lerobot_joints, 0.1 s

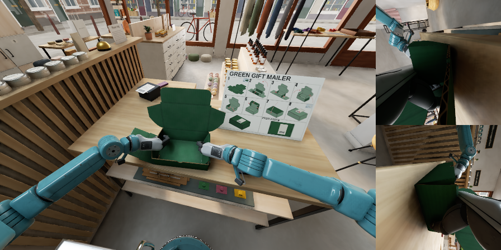R joints 57 39 -78 114 17 -35 -9, 507 -33 851, 72 8 -69, 3 99 14, 19, tips 15 36 125, 22 70 126, 4 70 125. L joints 18 47 -26 115 63 -34 -89, 521 188 858, 85 -7 -53, 9 100 1, 10, tips 14 -34 125, 21 -59 126, 4 -59 125. Torso joints 270. Base. Head 8 45. Camera 164 11 1327, 70 10 -71, 14 -99 0
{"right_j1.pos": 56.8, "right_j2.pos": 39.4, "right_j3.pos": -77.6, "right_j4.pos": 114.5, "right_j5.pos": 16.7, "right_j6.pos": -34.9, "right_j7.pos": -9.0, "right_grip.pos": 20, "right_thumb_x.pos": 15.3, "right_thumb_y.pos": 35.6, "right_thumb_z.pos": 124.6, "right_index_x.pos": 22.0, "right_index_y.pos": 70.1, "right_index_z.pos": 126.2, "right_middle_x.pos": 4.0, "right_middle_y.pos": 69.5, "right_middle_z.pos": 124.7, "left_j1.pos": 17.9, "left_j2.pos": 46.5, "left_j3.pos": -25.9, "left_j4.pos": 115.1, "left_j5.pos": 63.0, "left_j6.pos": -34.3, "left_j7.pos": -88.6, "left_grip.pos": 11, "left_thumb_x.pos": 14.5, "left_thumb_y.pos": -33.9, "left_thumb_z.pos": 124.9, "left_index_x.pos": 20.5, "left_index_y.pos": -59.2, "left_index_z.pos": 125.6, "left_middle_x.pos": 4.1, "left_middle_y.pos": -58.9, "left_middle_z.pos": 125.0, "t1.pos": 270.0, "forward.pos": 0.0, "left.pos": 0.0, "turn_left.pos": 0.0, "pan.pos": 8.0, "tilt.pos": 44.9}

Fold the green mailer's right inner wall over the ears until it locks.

{"right_j1.pos": 56.6, "right_j2.pos": 39.4, "right_j3.pos": -77.5, "right_j4.pos": 114.3, "right_j5.pos": 16.2, "right_j6.pos": -34.9, "right_j7.pos": -9.0, "right_grip.pos": 5, "right_thumb_x.pos": 15.9, "right_thumb_y.pos": 43.9, "right_thumb_z.pos": 121.9, "right_index_x.pos": 21.1, "right_index_y.pos": 63.2, "right_index_z.pos": 124.6, "right_middle_x.pos": 4.0, "right_middle_y.pos": 68.0, "right_middle_z.pos": 124.3, "left_j1.pos": 16.1, "left_j2.pos": 47.1, "left_j3.pos": -25.7, "left_j4.pos": 115.9, "left_j5.pos": 62.9, "left_j6.pos": -32.6, "left_j7.pos": -89.4, "left_grip.pos": 10, "left_thumb_x.pos": 14.6, "left_thumb_y.pos": -34.9, "left_thumb_z.pos": 124.8, "left_index_x.pos": 20.6, "left_index_y.pos": -59.3, "left_index_z.pos": 125.6, "left_middle_x.pos": 4.1, "left_middle_y.pos": -58.5, "left_middle_z.pos": 125.1, "t1.pos": 270.0, "forward.pos": -0.1, "left.pos": -0.1, "turn_left.pos": 0.0, "pan.pos": 8.0, "tilt.pos": 44.9}
